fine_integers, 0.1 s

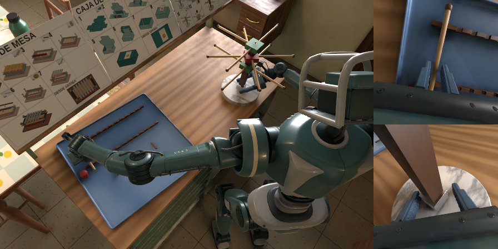R 565 53 860, 2 85 -52, 100 -2 0, 67. L 221 798 845, 24 16 -96, 56 -83 0, 22. Base. Camera -319 466 1916, 53 -9 -84, -10 -99 4
56485,5288,85967,-16185,-15852,-9115,6651,22059,79849,84495,-28959,-8827,-4310,2169,0,0,0

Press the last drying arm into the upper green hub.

56215,4928,83322,-16556,-16217,-8702,6651,22277,79859,84418,-28930,-8889,-4292,2169,0,1,0
